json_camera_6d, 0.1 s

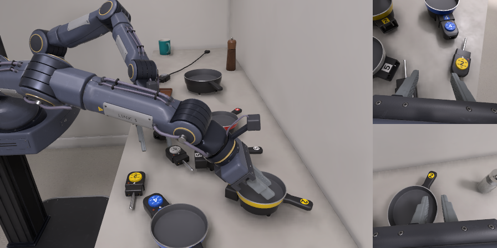R 169 136 614, 72 63 30, -4 47 -88, 24. L -84 59 814, 20 96 -18, -96 16 -22, 62. Camera 1335, -4 -88 -47
{"right": {"position": [0.169, 0.136, 0.614], "rotation": [0.694, -0.619, -0.367, -0.042, 0.475, -0.879], "gripper": 0.024}, "left": {"position": [-0.084, 0.059, 0.814], "rotation": [0.183, -0.221, -0.958, -0.962, 0.161, -0.221], "gripper": 0.062}}

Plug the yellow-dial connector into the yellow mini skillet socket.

{"right": {"position": [0.169, 0.136, 0.615], "rotation": [0.694, -0.619, -0.367, -0.042, 0.475, -0.879], "gripper": 0.024}, "left": {"position": [-0.115, 0.077, 0.780], "rotation": [0.075, -0.253, -0.965, -0.991, 0.093, -0.101], "gripper": 0.068}}
